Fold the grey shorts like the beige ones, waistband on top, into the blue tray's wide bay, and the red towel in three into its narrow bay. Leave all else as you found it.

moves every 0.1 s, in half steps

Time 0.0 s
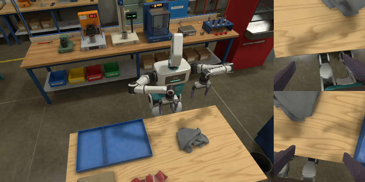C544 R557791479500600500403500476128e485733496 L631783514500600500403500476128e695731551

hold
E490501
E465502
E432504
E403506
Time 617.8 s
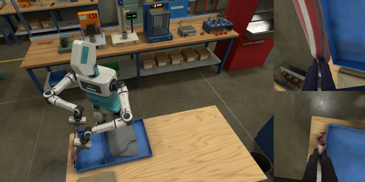C544 R356813444468593482592535517009e310742490 L368813389448577464580559509008e474752435

R534510507503500501500 L534510507507502497500
R532510508503500501500 L533512505507502497500
R532512508503500501500 L532514508507502497500
R532514508504500498500 L532514508507500497500
R531514506 L531514506508500494500
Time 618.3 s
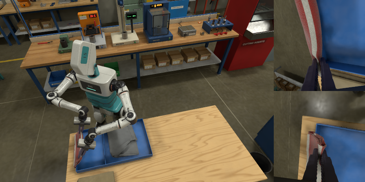C544 R365816447469594484592534518009e317745487 L377816391450581470583555512008e481752437

R531514506502500499500 L530514504508500494500
R529516507503500501500 L530516504507502495500
R528518505504500500500 L529518507508502494500
R527518506504500498500 L527520508510500493500
R527520506503500497500 L527520506509500491500
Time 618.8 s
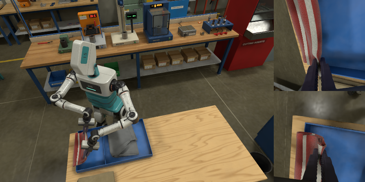C544 R373821448470594487593532518009e324748484 L385821393454586477586549514008e484752438

R527522506 L527522506509500491500
R527524506504498498500 L526524504509500491500
R524526505504500498500 L526526504509500491500
R522526506504500498500 L522526506508500492500
R519524505 L521526504508500492500
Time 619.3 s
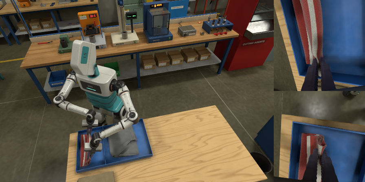C544 R380828450471595490593530519009e330752483 L392828394460591484589542518008e484753438

R512516503501500497500 L514516502
R504506500 L503506501501500497500
R500500500 L500500500
hold
hold
hold
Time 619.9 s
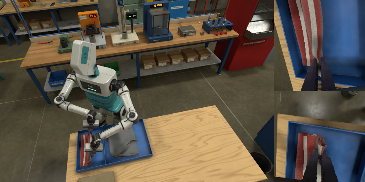C544 R381829450472596490594529519009e331754483 L393829395462591486590540518008e484754438

R505506502502498499500 L505506502502500495500
R512514503503498497500 L512514503505500491500
R515518504503500497500 L514518502506500489500
R514518502503500497500 L514518502506500489500
R514518502502498495500 L514518502506500489500
